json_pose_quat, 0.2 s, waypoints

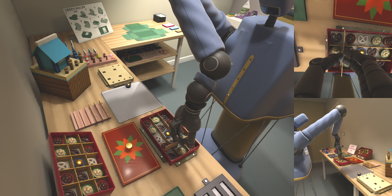R 557 232 74, 5 -4 -100, 22 -97 5, 0, tips 0 -10 176, 15 9 177, -15 9 178. Base. Camera 855 599 674, -26 -71 -65, -95 31 5
{"arm": {"position": [0.557, 0.232, 0.074], "rotation": [0.022, 0.993, 0.112, 0.021], "gripper": 0.000, "thumb": [0.000, -0.010, 0.176], "index": [0.015, 0.009, 0.177], "middle": [-0.015, 0.009, 0.178]}, "base": [0.000, 0.000, 0.000]}

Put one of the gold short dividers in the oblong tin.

{"arm": {"position": [0.556, 0.231, 0.071], "rotation": [0.022, 0.993, 0.112, 0.022], "thumb": [0.000, 0.007, 0.168], "index": [0.015, -0.004, 0.172], "middle": [-0.015, -0.006, 0.171]}}
